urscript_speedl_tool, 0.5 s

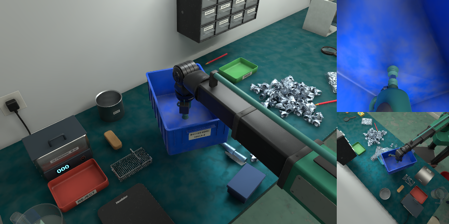R 37 668 692, 0 100 0, 99 0 -17, 0. Camera 798, -2 68 73, 100 4 0

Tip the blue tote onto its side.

speedl(in_tool([0.115, -0.050, -0.016, 0.00, 0.00, 0.69]), a=5)
rq_move(255)
